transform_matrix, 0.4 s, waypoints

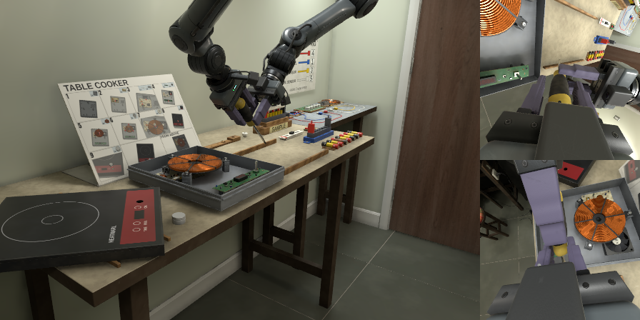R 364 161 977, -1 70 -71, 100 2 0, 27. L 363 193 999, 0 -72 -70, 1 -70 72, 50. Base. Camera -270 1019 1195, 59 -75 -30, -78 -62 2
right matrix: -0.011 1.000 -0.012 0.364 0.711 0.017 0.703 0.161 0.703 -0.001 -0.711 0.977; gripper: 0.027
left matrix: 1.000 0.005 0.002 0.363 0.005 -0.697 -0.717 0.193 -0.002 0.717 -0.697 0.999; gripper: 0.050
base: 0.000 0.000 0.000

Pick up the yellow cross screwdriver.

right matrix: -0.010 1.000 -0.013 0.365 0.712 0.017 0.702 0.161 0.702 -0.002 -0.712 0.977; gripper: 0.000
left matrix: 1.000 0.005 0.004 0.364 0.006 -0.698 -0.716 0.193 -0.001 0.716 -0.698 0.999; gripper: 0.010
